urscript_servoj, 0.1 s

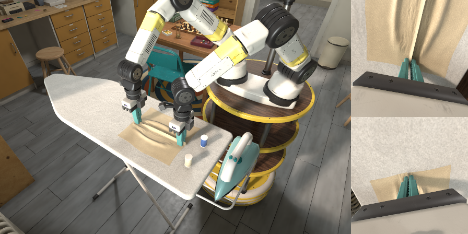R joints 34 38 19 94 -27 50 -92, 601 -360 892, -1 0 -100, -100 -3 1, 2. L joints -22 48 11 88 -21 51 -45, 596 -122 892, 0 0 -100, -100 -3 0, 9. Camera 1131 216 1609, -61 -42 -67, -57 82 0
servoj([0.5861, 0.6660, 0.3350, 1.6435, -0.4758, 0.8673, -1.6142]) # right
rq_move(249) # right
servoj([-0.3791, 0.8344, 0.1866, 1.5417, -0.3578, 0.8821, -0.7909]) # left
rq_move(235) # left

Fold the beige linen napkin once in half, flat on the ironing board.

servoj([0.5875, 0.6726, 0.3330, 1.6439, -0.4772, 0.8610, -1.6142]) # right
rq_move(244) # right
servoj([-0.3800, 0.8368, 0.1838, 1.5498, -0.3606, 0.8733, -0.7878]) # left
rq_move(234) # left
